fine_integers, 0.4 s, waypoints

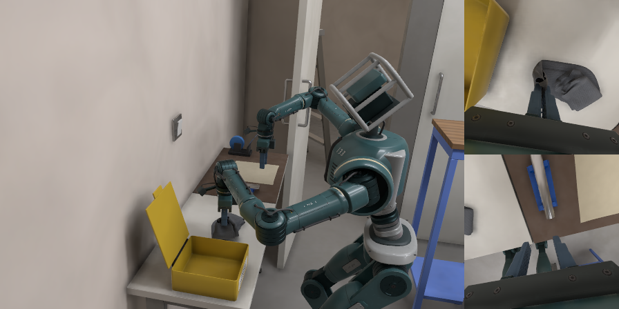R 430 -205 157, 0 1 -100, 1 -100 -1, 42. L 489 183 82, 3 -5 -100, 27 -96 6, 4. Base. Camera 145 1406 845, 24 -90 -37, -96 -27 3
43034,-20462,15661,-31349,-155,60,4154,48937,18311,8197,30560,4280,309,382,0,0,0

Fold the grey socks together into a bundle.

43078,-20563,15711,-31376,-137,87,4154,50105,10333,10197,31193,-79,180,50,42,-76,1
